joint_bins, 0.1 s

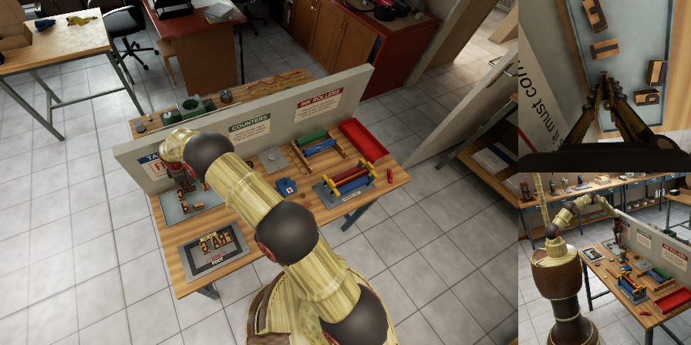R joints -40 58 17 62 0 42 -63, 599 475 36, 1 1 -100, -97 -23 -1, 13. Torso joints 383. Base. Camera 49 193 1000, 53 -5 -85, -9 -100 1

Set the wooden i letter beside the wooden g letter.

128 125 128 130 128 129 129 17 128 128 128 128
